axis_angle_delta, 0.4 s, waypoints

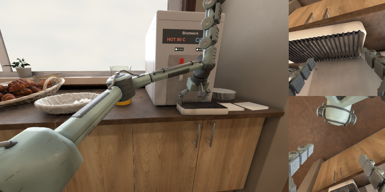R 332 31 255, 0 0 -100, 0 100 0, 116. L 770 236 56, 47 27 -84, -65 75 -12, 116. Camera 140 59 254, 75 61 -26, 63 -77 0

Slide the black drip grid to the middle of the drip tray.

right position: 0.0 0.0 0.0
left position: -8.1 -3.7 5.2; rotation: -0.50 -0.07 0.86 0.1
